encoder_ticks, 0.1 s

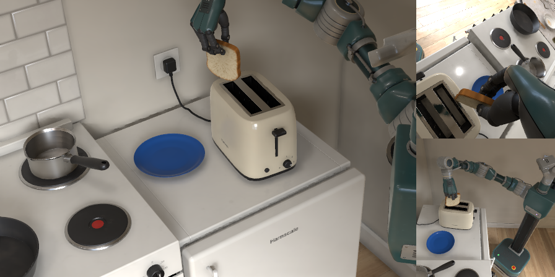R joints 121 52 -99 50 116 -108 -56, 543 -400 1201, -20 -21 -96, 43 86 -28, 7, tips 15 35 124, 24 57 125, 7 57 124, -10 41 62, -21 39 57. Torso joints 670. Camera 163 1082 2050, 23 -77 -59, -97 -24 -6
3426,2634,925,2612,3367,820,1416,7,15,35,124,24,57,125,7,57,124,-10,41,62,-21,39,57,670

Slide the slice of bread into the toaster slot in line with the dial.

3465,2782,913,2751,3398,890,1569,7,15,35,123,24,56,125,7,57,124,-10,41,62,-21,39,58,669
